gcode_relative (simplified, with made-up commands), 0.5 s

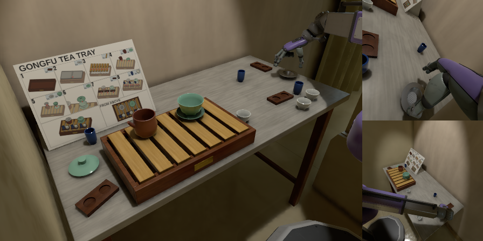R 587 -397 73, 0 1 -100, 79 61 1, 93, tips 15 -10 122, 24 103 119, 6 105 123, -9 32 78, -18 32 70. Base. Camera 55 735 575, 62 -53 -58, -66 -75 -3

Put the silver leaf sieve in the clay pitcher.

G91 G1 X-0.1 Y-19.6 Z-14.4
